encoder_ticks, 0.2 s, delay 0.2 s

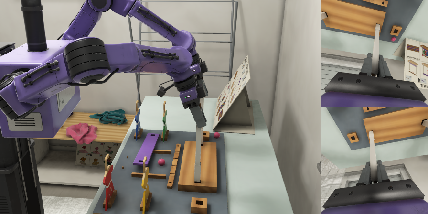R joints 123 26 59 94 76 77 -134, 587 -99 264, 37 -3 -93, 8 100 0, 19. L joints 149 -13 1 94 27 -39 3, 610 170 264, 37 -3 -93, 8 100 0, 19. Torso joints 734. Base. Camera 521 -1157 740, -5 93 -37, 100 5 -1
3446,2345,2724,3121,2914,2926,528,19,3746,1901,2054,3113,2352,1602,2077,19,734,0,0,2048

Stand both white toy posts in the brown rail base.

3440,2345,2722,3123,2910,2921,534,0,3739,1900,2054,3114,2350,1612,2073,0,734,0,0,2048
